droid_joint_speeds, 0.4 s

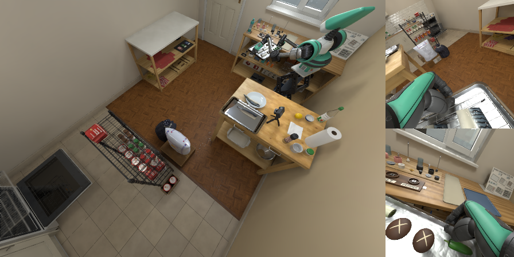R joints 36 10 -36 84 -21 -109 108, 553 -194 930, 28 -9 -96, 11 -99 12, 0, tips 16 42 123, 21 53 126, 5 54 124, -12 54 122, -28 55 109. L joints 52 15 -44 64 4 -107 124, 598 234 929, 24 0 -97, 13 -99 3, 0, tips 14 -41 123, 17 -52 124, 4 -53 124, -12 -53 121, -30 -52 109. Torso joints 346. Base. Camera -536 1823 2077, 37 -22 -90, -47 -88 2

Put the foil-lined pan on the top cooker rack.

[0.00, 0.00, 0.00, 0.00, 0.00, -0.01, 0.00, 0.99, 0.000, 0.000, 0.000, 0.000, 0.000, 0.000, 0.000, 0.000, 0.000, 0.000, 0.000, 0.000, 0.000, 0.000, 0.000, 0.00, 0.01, 0.00, 0.01, 0.00, 0.00, 0.00, 1.00, -0.003, 0.002, 0.002, 0.000, 0.000, 0.000, 0.000, 0.000, 0.000, 0.000, 0.000, 0.000, 0.003, 0.000, 0.002, 0.000, 0.101, 0.011, 0.132]
